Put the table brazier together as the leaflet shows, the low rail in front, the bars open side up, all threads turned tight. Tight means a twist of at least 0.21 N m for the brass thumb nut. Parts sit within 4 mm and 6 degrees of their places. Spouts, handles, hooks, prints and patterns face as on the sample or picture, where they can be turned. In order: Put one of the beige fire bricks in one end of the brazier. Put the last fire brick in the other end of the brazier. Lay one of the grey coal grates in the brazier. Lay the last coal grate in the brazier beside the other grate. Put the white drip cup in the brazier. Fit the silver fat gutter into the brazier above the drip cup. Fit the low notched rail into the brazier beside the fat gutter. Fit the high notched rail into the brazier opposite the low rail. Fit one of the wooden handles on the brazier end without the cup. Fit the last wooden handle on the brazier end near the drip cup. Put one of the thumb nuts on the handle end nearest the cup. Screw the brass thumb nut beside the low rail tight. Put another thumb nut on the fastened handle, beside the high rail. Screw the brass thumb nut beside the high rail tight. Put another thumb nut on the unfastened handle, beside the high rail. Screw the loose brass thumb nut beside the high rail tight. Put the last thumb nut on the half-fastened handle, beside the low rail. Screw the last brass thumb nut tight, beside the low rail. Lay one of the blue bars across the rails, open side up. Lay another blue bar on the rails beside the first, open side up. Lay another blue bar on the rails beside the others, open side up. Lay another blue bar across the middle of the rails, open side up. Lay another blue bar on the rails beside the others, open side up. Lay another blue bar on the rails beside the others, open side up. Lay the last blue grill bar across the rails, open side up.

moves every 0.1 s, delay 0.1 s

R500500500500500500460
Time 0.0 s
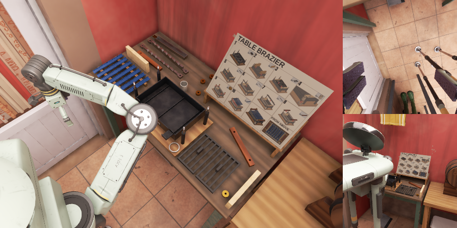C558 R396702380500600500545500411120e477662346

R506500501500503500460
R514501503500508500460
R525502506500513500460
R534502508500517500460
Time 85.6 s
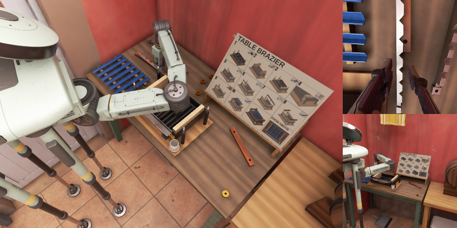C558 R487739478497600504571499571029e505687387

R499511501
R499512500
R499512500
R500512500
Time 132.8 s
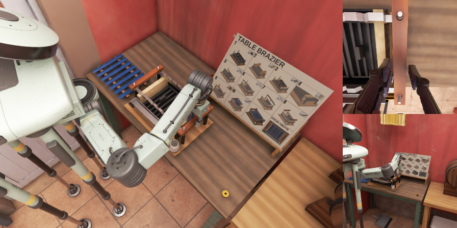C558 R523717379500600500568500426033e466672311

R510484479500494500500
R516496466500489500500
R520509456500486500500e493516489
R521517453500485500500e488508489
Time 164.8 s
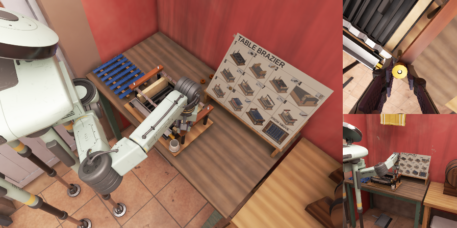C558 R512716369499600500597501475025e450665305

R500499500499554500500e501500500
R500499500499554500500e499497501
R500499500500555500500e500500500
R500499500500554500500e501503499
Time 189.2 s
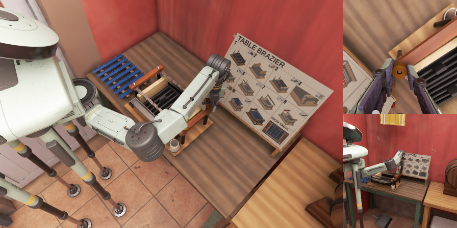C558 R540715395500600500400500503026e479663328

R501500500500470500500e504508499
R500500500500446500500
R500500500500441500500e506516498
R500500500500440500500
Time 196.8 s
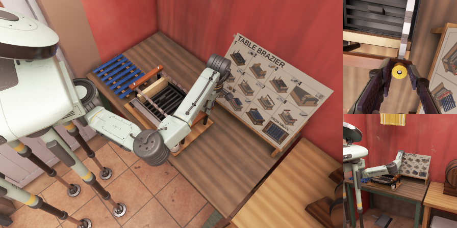C558 R540716395500600500554500584033e484674327

R500500500500464500500e497492500
R500500500500486500500
hold
hold
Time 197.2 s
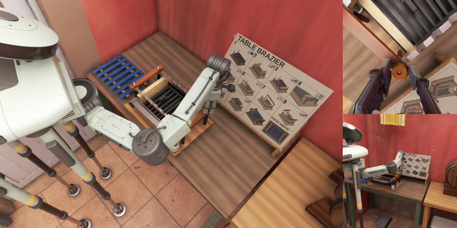C558 R540715395500600500504500600033e483673327

R500499499500521500483e498494500
R500499499500542500500
R501499499500553500500e495486501
R501500500500554500500
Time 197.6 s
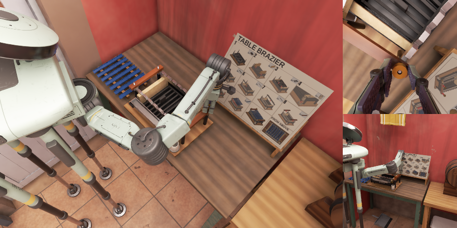C558 R540715395500600500521500598031e482671327

R501500499500553500500e494484502
R500500499500555500500
R500500499499554500500e499495501
R500500499499554500500
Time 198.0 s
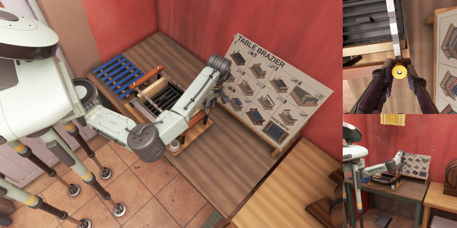C558 R540715395500600501588500548026e480665328

R500500499500554500500
R500500499500553500500e501502500
R500500499500554500500
R500500499500554500500e501502500
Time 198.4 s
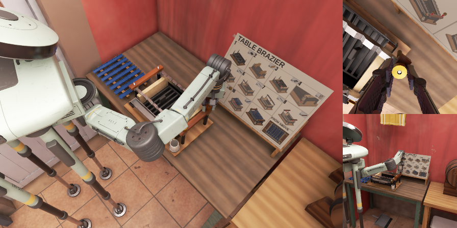C558 R540715395500600500597500475025e480665328

R500500499500553500500e501501501
R500500500500554501500
R500500500500554501500e501501501
R500500500500553500500
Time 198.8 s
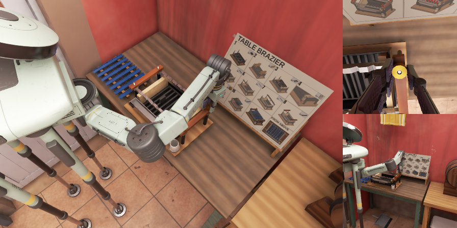C558 R540715395500600500553500415025e480665328

R500500500500553500500e499498500
R500500500500554500500e501503499
R500500500500554500500
R500500500500553500500e500500500
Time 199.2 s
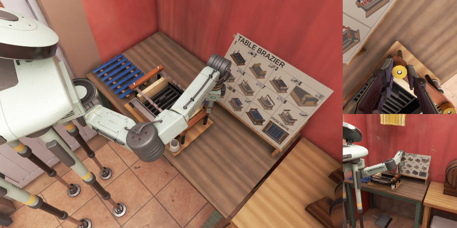C558 R540715394500600500490500400025e480665328

R500500500500548500500e501502500
R500500500500541500500
R500499500500539500500
R500499500500538500500e499497501
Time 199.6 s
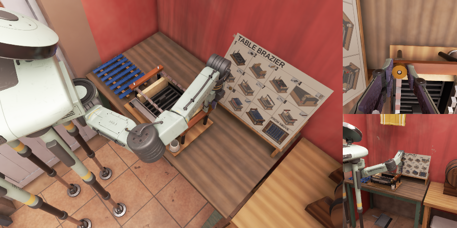C558 R540715394500600500424500435025e480666328

R500499500500538500500e501502500
R500499500500536500500
R500499500500525500500
hold
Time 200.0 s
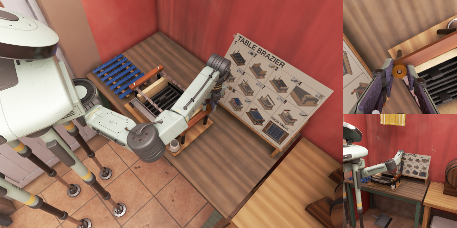C558 R540715395500600500402500480026e480665328

hold
hold
R500500500500500500500
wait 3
R500500499500500500511
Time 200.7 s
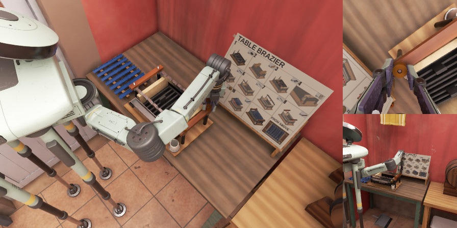C558 R540715395500600501401500490025e480665328

hold
hold
hold
R500495500
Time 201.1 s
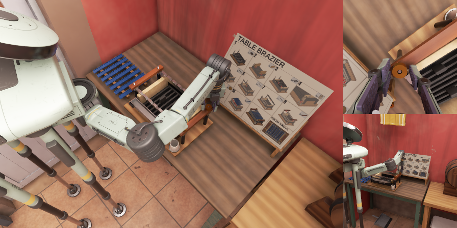C558 R540715395500600501400500490036e480665328

R500485500
R498477502499500500506
R495475509499498500500
R490482520500494500500
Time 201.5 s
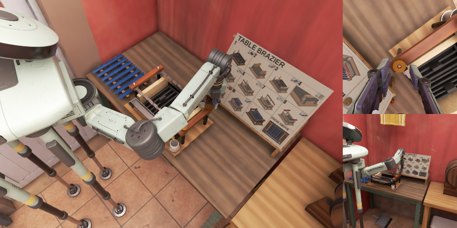C558 R540709395500600500401500490040e480663329

R486496533500490500500e508495514
R482508543500487500500e513499519
R482514550500485500500e517502524
R484516552500483500500e520506528
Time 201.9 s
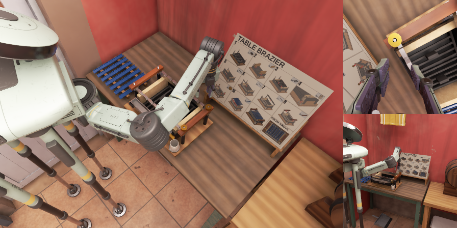C558 R534708410500600500403500475042e483660335

R488518554500482500500e523508534
R495519554501482500500e523511537
R502521554501482500500e523513541
R509523552500482500500e522516544
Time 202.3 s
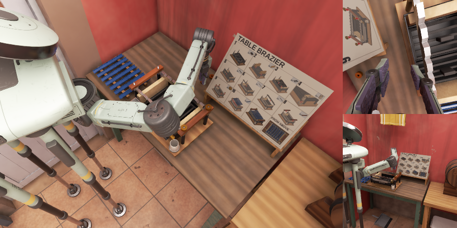C558 R530715431500600500412500452042e492663348

R516524550500482500500e520518547
R522524548501483500500e517519547
R528524544501484500500e513520547
R532524541501485499500e511520549
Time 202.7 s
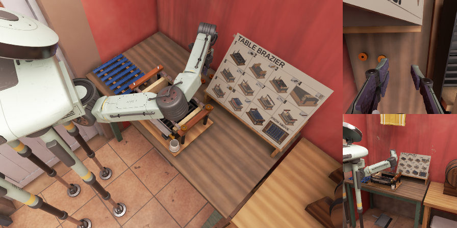C558 R537725451499600500427499432042e500670367

R536524538501486499500e507521549
R536523534501488499500e503519548
R534524528500490499500
R526522519500493498500
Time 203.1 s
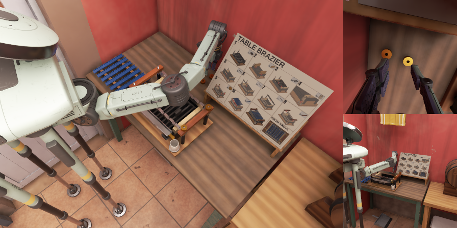C558 R549734465498600500440499420042e504679388

R516520510
R508516503501499499500
R503509500
R501503500
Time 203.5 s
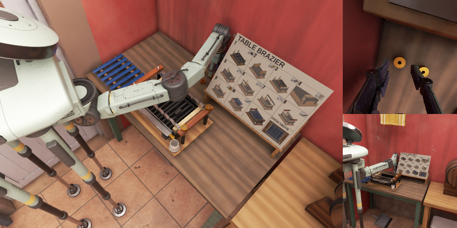C558 R557742471499600500445499417042e503685398

hold
hold
R501508499
R501516499
R500520500
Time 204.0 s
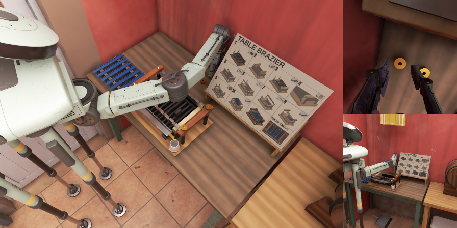C558 R557743471500600500445500416042e504686398

R500517500
R500513500
R500509500
R500505500
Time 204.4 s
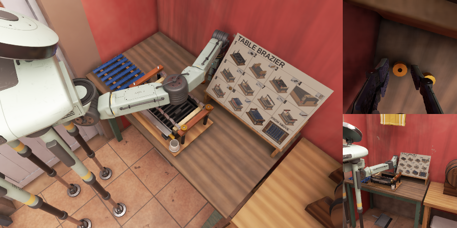C558 R557751470500600500445500417042e504690397

hold
hold
R500499500500500500479
hold
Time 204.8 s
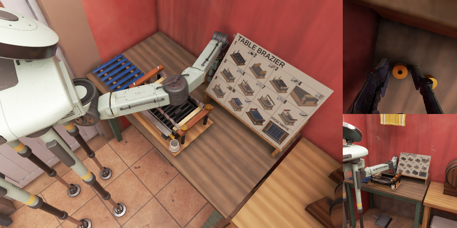C558 R557752470500600500445500417042e504690397

hold
hold
hold
hold
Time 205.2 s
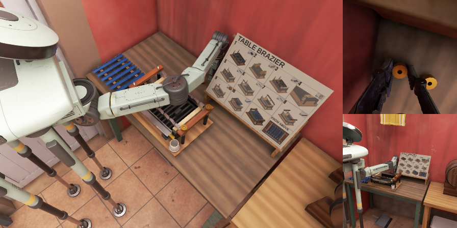C558 R557752470500600500445500417027e504690397

hold
R500500500500500500495
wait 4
R500492500e499492500
R498482500500499500500
R489473498500496499500
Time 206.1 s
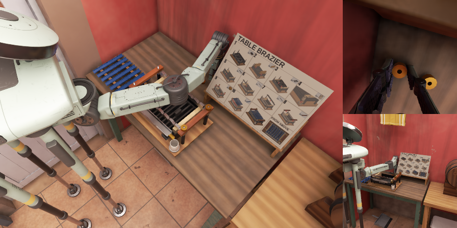C558 R557751470499600500445500417025e504689397

R477470495500493500500
R466470492500489500500
R457470490500486501500e499479470
R453471489500485501500e498479472
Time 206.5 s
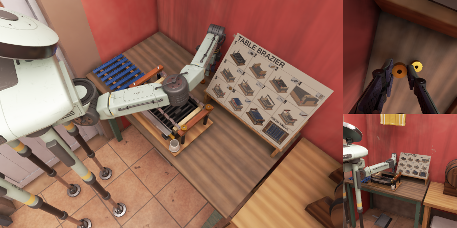C558 R549740469501600500453501412025e504683390

R454472490499486501500e496481476
R453472490499485501500e496484479
R454473490500485501500e495484481
R454472490500485501500e494483482
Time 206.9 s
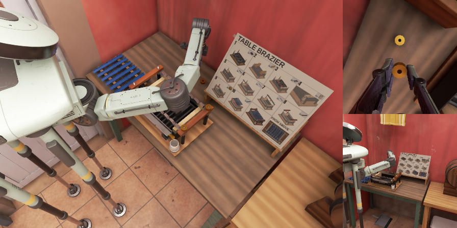C558 R530728465501600500472500404025e503675379

R454472490500485501500e494484485
R452471490499485501500e494485488
R452472490499485501500e494486489
R453471490500485501500e494487491
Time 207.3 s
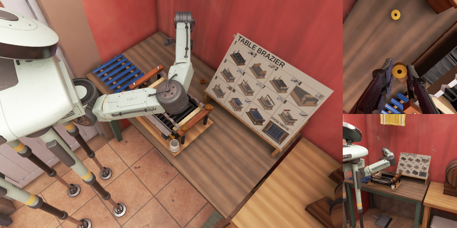C558 R511717461501600500493500400025e500668372

R454472491500486501500e494487493
R458475491500487501500e494488496
R464479493499488501500
R475488495499492501500
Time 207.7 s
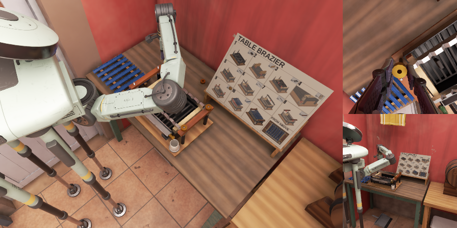C558 R494707458501600501510500401025e497662368

R484495497500495501500
R492499499
hold
hold
